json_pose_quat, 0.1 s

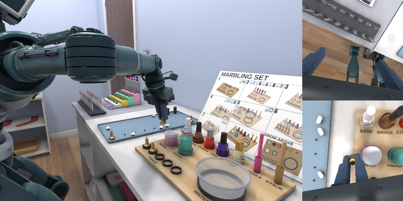R 447 -393 109, 30 2 -95, 7 -100 0, 11. L 393 223 263, 0 0 -100, 0 -100 0, 110. Base. Camera -37 -863 335, 65 72 -23, 74 -67 -1
{"right": {"position": [0.447, -0.393, 0.109], "rotation": [0.004, -0.988, -0.035, -0.153], "gripper": 0.011}, "left": {"position": [0.393, 0.223, 0.263], "rotation": [0.001, 1.000, 0.000, 0.000], "gripper": 0.110}, "base": [0.000, 0.000, 0.000]}

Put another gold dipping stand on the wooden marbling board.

{"right": {"position": [0.396, -0.436, 0.108], "rotation": [0.003, -0.988, -0.031, -0.149], "gripper": 0.000}, "left": {"rotation": [0.000, 1.000, 0.001, 0.000]}}
